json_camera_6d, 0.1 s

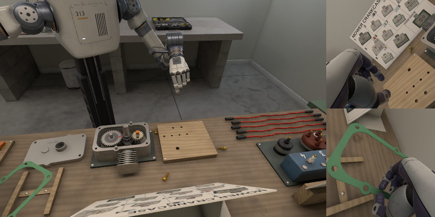R -475 233 482, -6 77 63, 83 39 -40, 0, tips 17 35 106, 19 56 108, 6 44 68, -10 41 61, -21 41 55. L 61 -75 728, 16 92 36, 3 -36 93, 9, tips 15 -30 124, 15 -64 125, 6 -44 74, -10 -40 66, -21 -39 59. Base. Camera 604, 3 -77 -63
{"right": {"position": [-0.475, 0.233, 0.482], "rotation": [0.560, -0.499, 0.661, 0.826, 0.392, -0.404], "gripper": 0.000, "thumb": [0.017, 0.035, 0.106], "index": [0.019, 0.056, 0.108], "middle": [0.006, 0.044, 0.068], "ring": [-0.010, 0.041, 0.061], "little": [-0.021, 0.041, 0.055]}, "left": {"position": [0.061, -0.075, 0.728], "rotation": [-0.987, 0.135, 0.084, 0.029, -0.364, 0.931], "gripper": 0.009, "thumb": [0.015, -0.030, 0.124], "index": [0.015, -0.064, 0.125], "middle": [0.006, -0.044, 0.074], "ring": [-0.010, -0.040, 0.066], "little": [-0.021, -0.039, 0.059]}, "base": [0.000, 0.000, 0.000]}

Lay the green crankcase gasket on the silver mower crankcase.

{"right": {"position": [-0.452, 0.198, 0.502], "rotation": [0.657, -0.450, 0.605, 0.752, 0.452, -0.480], "gripper": 0.000, "thumb": [0.017, 0.036, 0.106], "index": [0.019, 0.055, 0.107], "middle": [0.006, 0.043, 0.069], "ring": [-0.010, 0.041, 0.061], "little": [-0.021, 0.040, 0.056]}, "left": {"position": [0.061, -0.076, 0.728], "rotation": [-0.987, 0.135, 0.084, 0.029, -0.364, 0.931], "gripper": 0.009, "thumb": [0.015, -0.029, 0.124], "index": [0.015, -0.064, 0.125], "middle": [0.006, -0.044, 0.075], "ring": [-0.010, -0.040, 0.066], "little": [-0.021, -0.039, 0.059]}, "base": [0.000, 0.000, 0.000]}
